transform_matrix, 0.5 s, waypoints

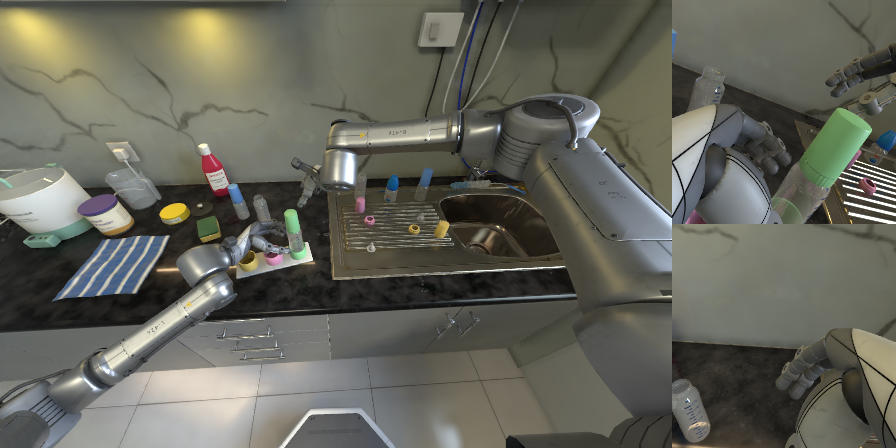R 691 85 1049, 12 54 -83, 99 -17 3, 64, tips 12 11 134, 26 91 135, 7 91 135, -11 44 71. L 591 139 961, 21 -85 -48, -97 -23 -2, 67, tips 12 -9 134, 25 -92 136, 7 -92 135, -12 -93 132. Camera 138 -1 1466, 71 -2 -70, -3 -100 0
right matrix: 0.122 0.985 0.120 0.691 0.826 -0.167 0.537 0.085 0.550 0.034 -0.835 1.049; gripper: 0.064; thumb: 0.012 0.011 0.134; index: 0.026 0.091 0.135; middle: 0.007 0.091 0.135; ring: -0.011 0.044 0.071
left matrix: 0.087 -0.974 0.209 0.591 -0.474 -0.225 -0.851 0.139 0.876 -0.025 -0.481 0.961; gripper: 0.067; thumb: 0.012 -0.009 0.134; index: 0.025 -0.092 0.136; middle: 0.007 -0.092 0.135; ring: -0.012 -0.093 0.132

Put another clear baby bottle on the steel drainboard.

right matrix: -0.031 0.999 -0.013 0.748 0.781 0.033 0.623 0.195 0.623 0.009 -0.782 1.019; index: 0.026 0.090 0.135; ring: -0.011 0.044 0.070
left matrix: 0.079 -0.975 0.206 0.522 -0.407 -0.220 -0.887 0.128 0.910 -0.014 -0.414 0.979; thumb: 0.012 -0.008 0.134
